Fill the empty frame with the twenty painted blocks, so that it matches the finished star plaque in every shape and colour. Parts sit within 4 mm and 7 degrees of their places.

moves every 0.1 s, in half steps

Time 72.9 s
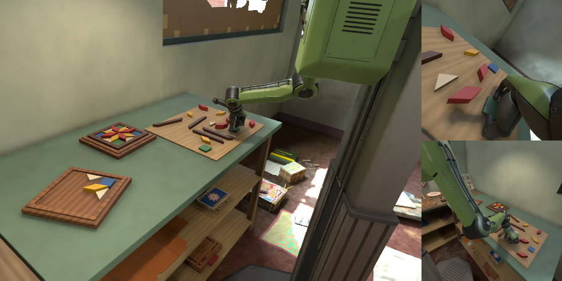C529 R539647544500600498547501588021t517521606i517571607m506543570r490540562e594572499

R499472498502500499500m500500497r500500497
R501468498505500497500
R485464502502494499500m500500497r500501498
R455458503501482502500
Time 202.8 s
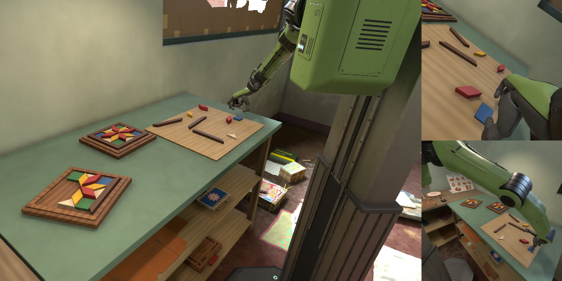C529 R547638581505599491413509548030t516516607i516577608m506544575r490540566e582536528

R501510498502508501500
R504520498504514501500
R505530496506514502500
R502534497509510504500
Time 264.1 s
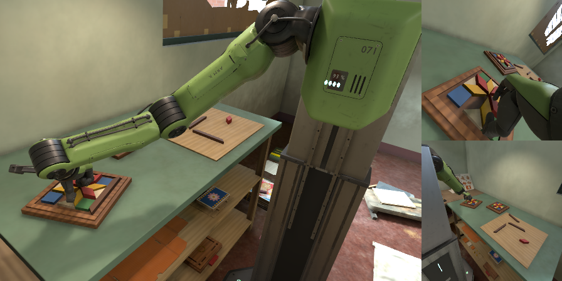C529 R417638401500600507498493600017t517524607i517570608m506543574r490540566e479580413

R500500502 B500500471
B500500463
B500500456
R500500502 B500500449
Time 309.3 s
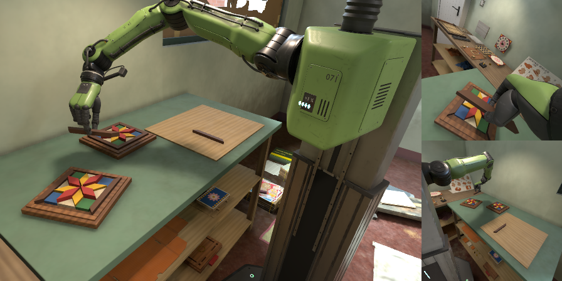C529 R418605432504600491483492402006t516531624i516559626m507545563r490543556e475519475

R499550498e500546500
R499548498e500546500
R497550499t500509497e500548500
R497548499e500546500
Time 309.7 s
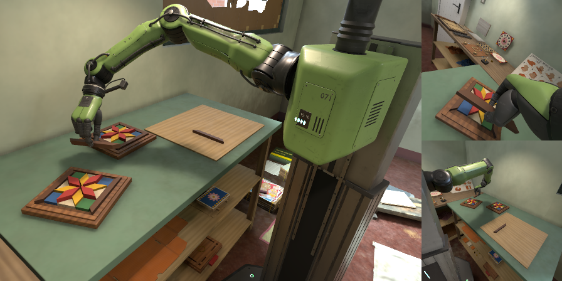C529 R418615432504600492483492402005t515532624i516559626m507545563r490543556e476529475

R497548499e500546500
R497546499e500546500
R497548499e500546500
R499546498e500546500
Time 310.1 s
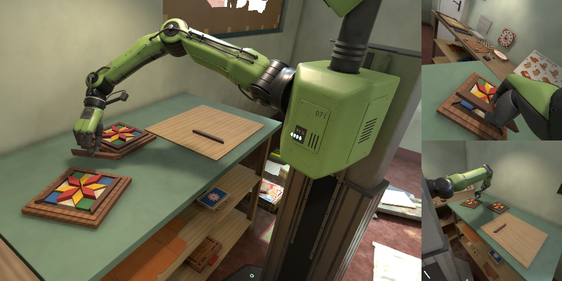C529 R418625432504600492483492402005t515532624i516559626m507545563r490543556e475539475

R499540498e500544500
R498528501e500536500
R500516500e500522500
hold
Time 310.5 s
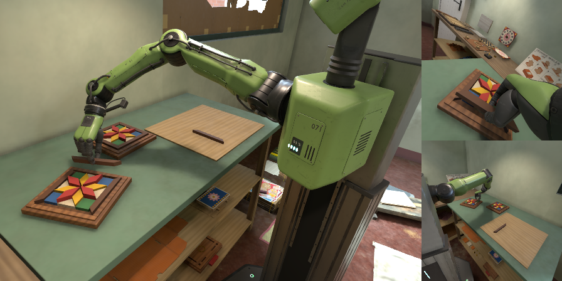C529 R418630432505599491484492402005t515532624i516559626m507545563r490543556e476546475

hold
hold
R500502500
hold
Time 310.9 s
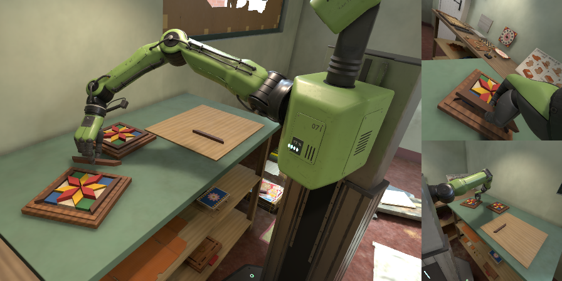C529 R418630432505599491484492402005t515532624i516559626m507545563r490543556e476546475

hold
R500502496504502498500
R502506495
R502514495503502501500
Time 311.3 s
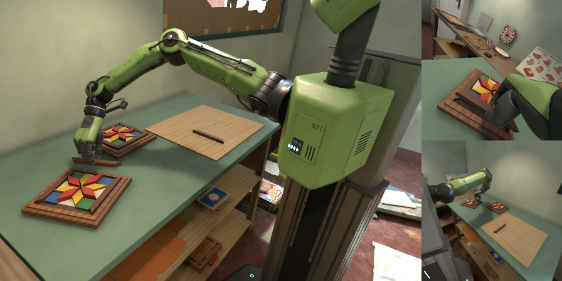C529 R418631432506600493483494402005t515532624i516559626m507545563r490543556e475546474

R504520498500502504500
R504526500500502509500
R504528500501502508500
R501526497507500506500
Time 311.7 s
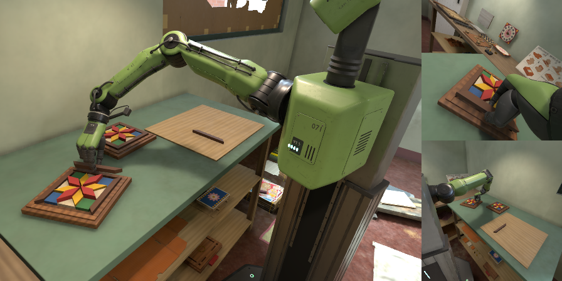C529 R418636432501600493482494402005t515532624i516559626m507545563r490543556e476548475

R500522496510500502500
R500516496509500500500
R500512496506500499500
R499506494504500500500
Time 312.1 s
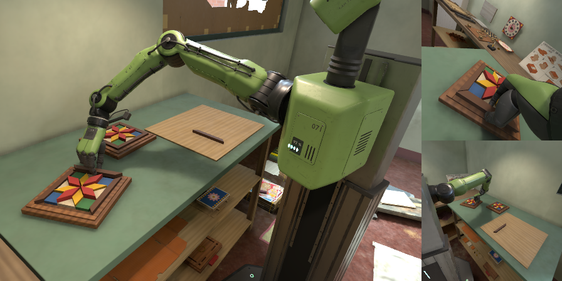C529 R418639431500600499482499402005t515532624i516559626m507545563r490543556e474547473

R499502492504500500500
R500500489504500500500
R499500487504500500500
R500500489504500500500
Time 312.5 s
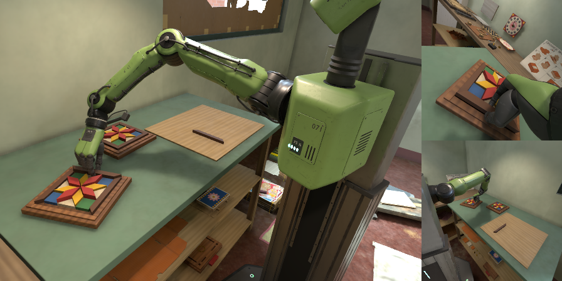C529 R418639429500600502482502402005t515531624i516559626m507545563r490543556e473546470

R499502494
R501502497502500499500
hold
hold
Rt501505499i501495499
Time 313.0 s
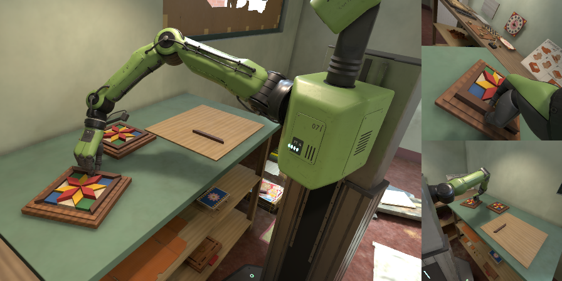C529 R418639429500600503482503402006t515531624i516559625m507545563r490543556e473545469

Rt500501500i500499500
Rt500499500i500501500
Rt500498500i500503500
R500502500t500497500i499505500
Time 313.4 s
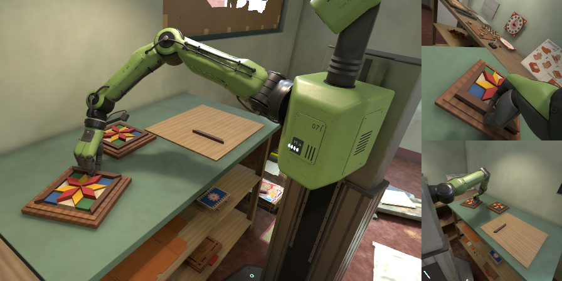C529 R418639429500600503482503402008t515529624i516559625m507545563r490543556e473545469

hold
hold
Rt500502499i499504500
R499500498
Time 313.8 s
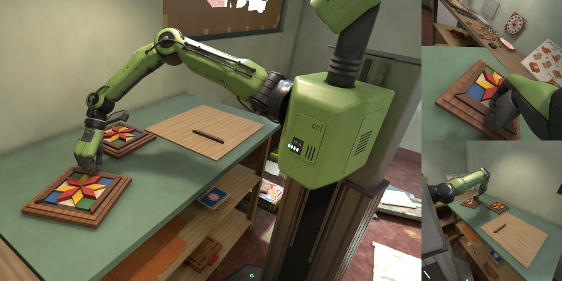C529 R418639429500600503482503402011t515527624i515562625m507545563r490543556e473545469

R499494498499500498500t500502500
R500486500497500497500
R498478501496500495500i500502500m500499503r500499503
R508476494495494493500t500499500m500500504r500499505
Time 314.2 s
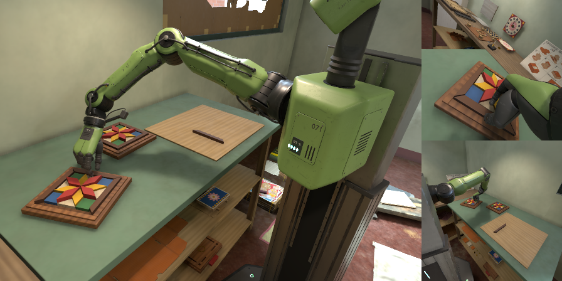C529 R418637428502600502482502402011t515529624i515565625m507545563r490543556e473545469

R530476478492480492500i500501500m500497506r500499505
R553482461492466492500m499499507r500499506
R575488447492456492500m499500504r500499505
R588494442493450494500m500501504r500499504
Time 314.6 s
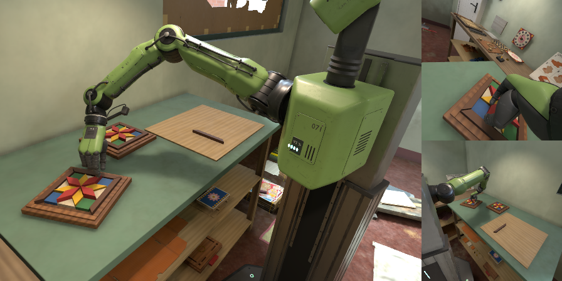C529 R427633422507600498502498400012t515528624i515567625m506543571r490541564e473542468

R594498441492448497500i500499500
R590500447495450498500m500500502
R581502456496456500500m500501502r500500501
R562502468497468499500
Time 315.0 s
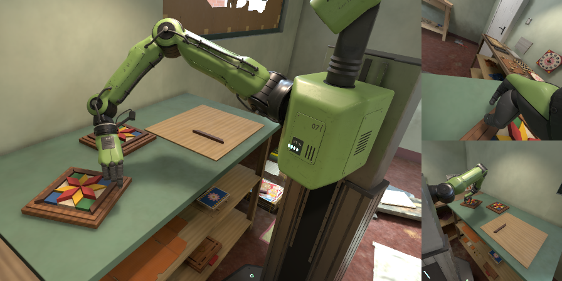C529 R445633410509600497536494407011t515528624i515566625m506543573r490540566e472538462

R533500485497484499500
hold
hold
R500500500500500500500
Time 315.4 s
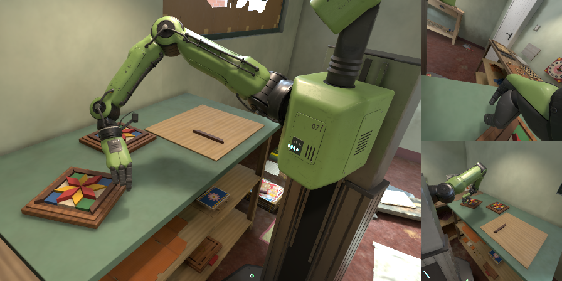C529 R450633409510599497543493410012t515528624i515566625m507544574r490540566e472537461

B500500499
B500500493
B500500483
B500500471
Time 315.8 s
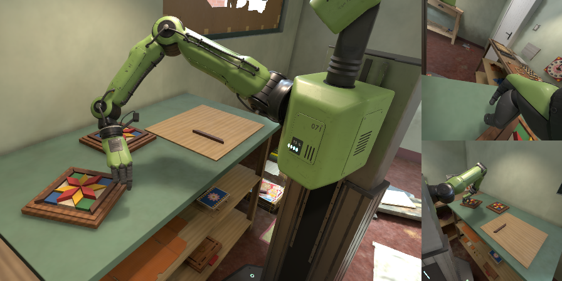C529 R450633410510599497542493410012t515528624i515566625m507544574r490540566e473537463

R499500503 B500500461
B500500452
B500500443
B500500436
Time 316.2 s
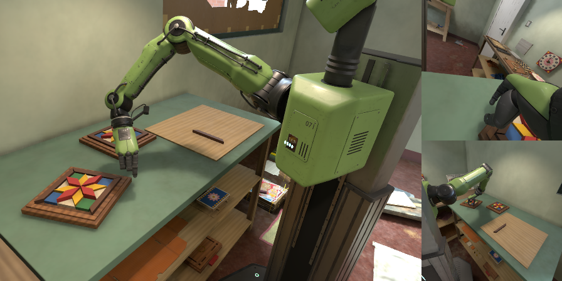C529 R451633429509599495529493405012t515528624i515566625m507544574r490540566e481537477

R501500502 B500500430
B500500424
B500500419
B500500416
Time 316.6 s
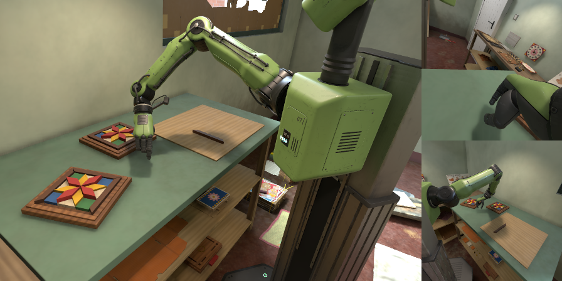C529 R458633457508599493509493401012t515528624i515566625m507544574r490540566e497537498

B500500414
R500500500 B500500415
B500500414
B500500418
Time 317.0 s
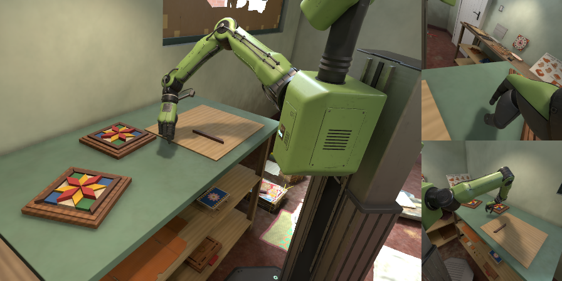C529 R474633487506599492484493402012t515528624i515566625m507544574r490540566e522537517

B500500421
B500500426
B500500432
B500500439
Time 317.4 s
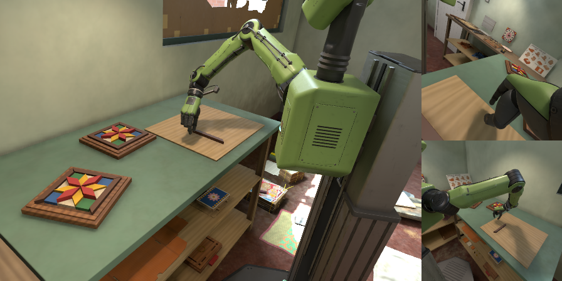C529 R491633507505599491466493406012t515528624i515566625m507544574r490540566e546537528

B500500448
R499498498 B500500458
B500500467
B500500477
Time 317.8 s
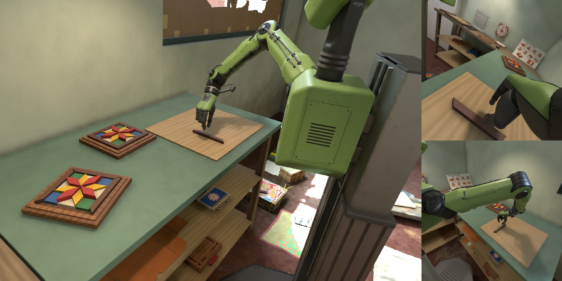C529 R507633520503599490452493413012t515528624i515566625m507544574r490540566e562537533

B500500487
R498500498
hold
hold
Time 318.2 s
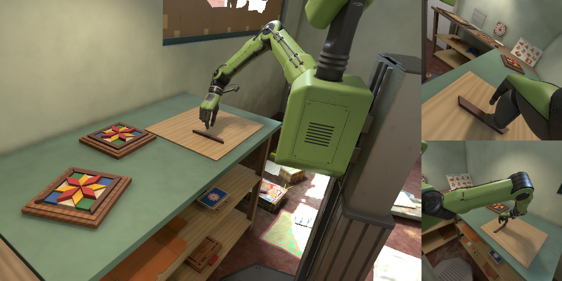C529 R509633522503599490450493414012t515528624i515566625m507544574r490540566e565537533

hold
hold
R498510498502504500500t501498500i500502500
R497522495506508501500
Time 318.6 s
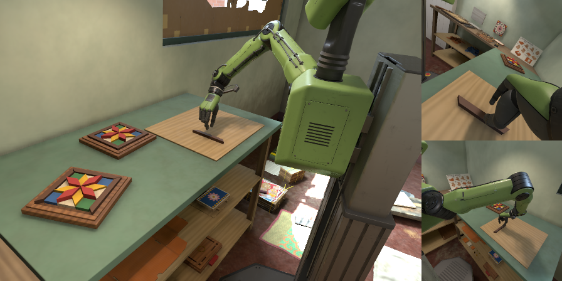C529 R509634522503600491449493414012t515528624i515566625m507544574r490540566e565537533

R499532496508510501500t500498500
R501536496510508502500
R503534496510504502500
R501528496510502502500
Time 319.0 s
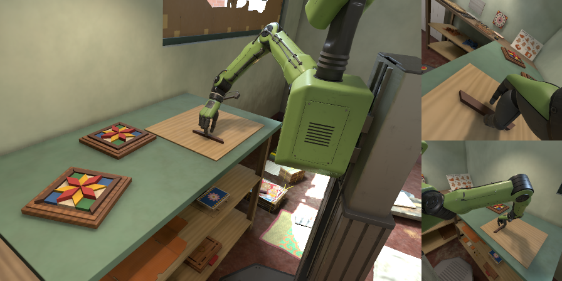C529 R509641521501600498445499417015t515526624i515568625m507544574r490540566e564539534

R500520498508500501500
R500512498506500501500
R500508500504500501500
hold
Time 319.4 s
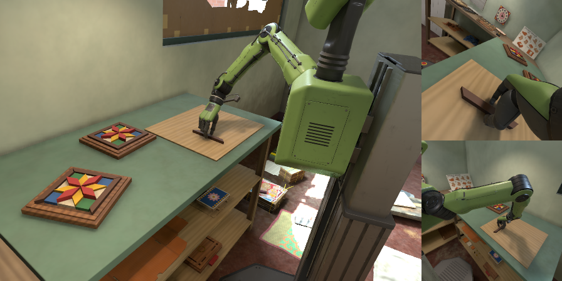C529 R509644521501600501445501417015t515526624i515568625m507544574r490540566e563539534

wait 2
Rt500504500i500496500
hold
Ri500496500
Rt500503500i500496500
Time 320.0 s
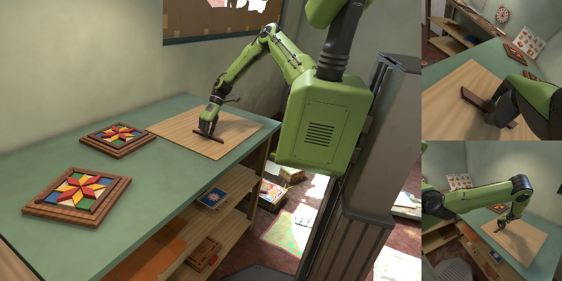C529 R509644521501600501445501417010t515529624i515564625m507544574r490540566e563539534

Rt500503500i500496500
R500500498i500496500
Rt500501500
Rt500503499i500496499m500499499r500500499
Rt501507498i501493497m500500497r500500497
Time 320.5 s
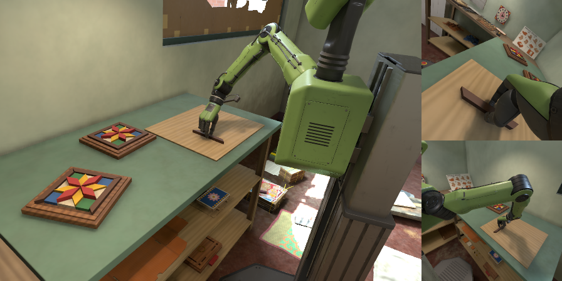C529 R509644521500600501445501417006t515531624i515561626m507544574r490540566e563539534

Rt501508498i501493497
R500498500t501509498i501492498m500500497r500500497
R500492500498500502500i501493498m500500497r500500497
R500484502493500503500m500500497
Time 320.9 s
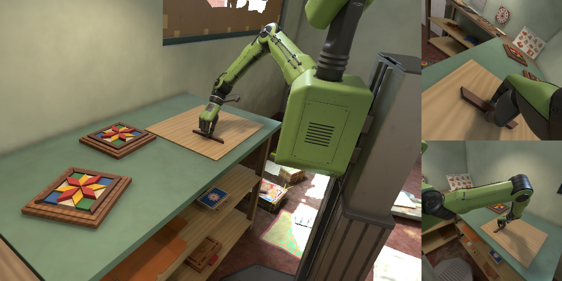C529 R509644521500600501445501417005t515532624i516560625m507544570r490541562e564539534

R500478502491500504500t500507498i501492498m500500497r500500497
R500474502490500500500
R498468500489500494500m500500497r500501497
R491460517489508494500
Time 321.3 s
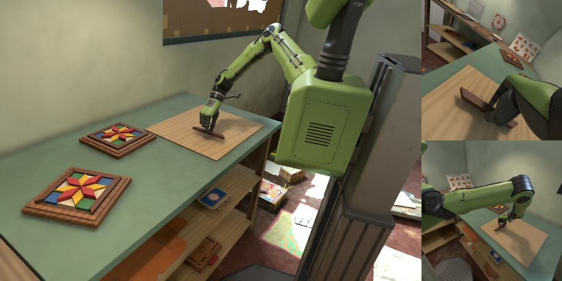C529 R509638521500600494444495417005t515532624i516560626m507544567r490541559e566539534

R483452548491522496500t501508498m500500497r500501498
R482458586492540499500
R485474615497556495500m500500497r500501498
R490492632501566492500
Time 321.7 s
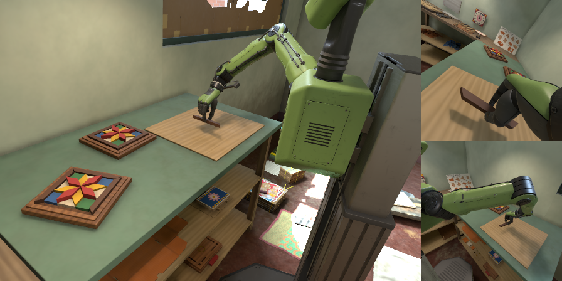C529 R506630536500599489425493434005t515532624i516560626m507544564r490542557e571540535

R493500639506570491500
R495506627510566492500
R499508606510554492500
R499508569509536494500
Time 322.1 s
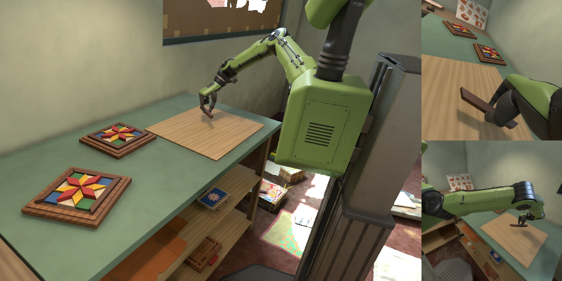C529 R505631562502600492404500473005t515532624i516560626m507544563r490543556e573543536

R498504532
hold
hold
hold
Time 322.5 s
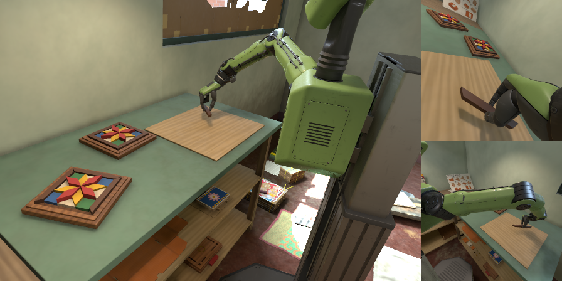C529 R505631566503600494402502480005t515532624i516560626m507544563r490543556e572544536

hold
hold
R500502500
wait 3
B500500502
